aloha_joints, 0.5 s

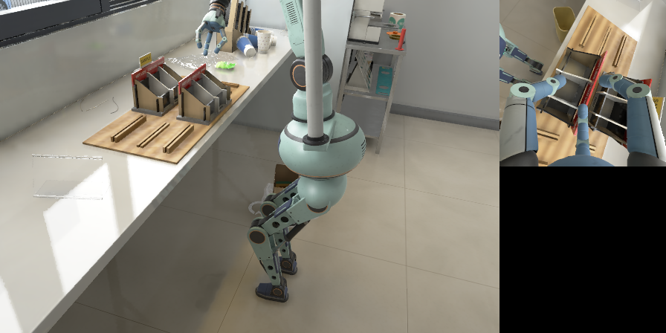R joints 26 9 102 38 85 -38, 390 -30 1103, -3 64 -77, 100 1 -3, 58, tips 0 -38 146, 32 18 147, -32 19 147. Torso joints 242. Base. Camera -254 1450 1544, 25 -82 -52, -95 -32 5
[0.454, 0.157, 1.773, 0.666, 1.480, -0.668, 0.41, 0.000, -0.038, 0.146, 0.032, 0.018, 0.147, -0.032, 0.019, 0.147, 0.242, 0.000, 0.000, 0.000]

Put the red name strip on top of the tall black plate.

done
